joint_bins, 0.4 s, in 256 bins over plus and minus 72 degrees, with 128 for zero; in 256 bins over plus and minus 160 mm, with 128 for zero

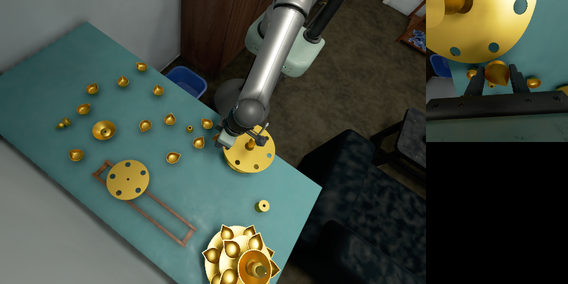R joints -12 46 2 77 -12 59 100, 646 115 120, 1 -16 -99, 98 18 -2, 41. Torso joints 482. Camera 968 187 808, -39 -12 -91, -58 80 15

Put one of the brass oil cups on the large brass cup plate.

123 128 128 127 129 129 134 72 128
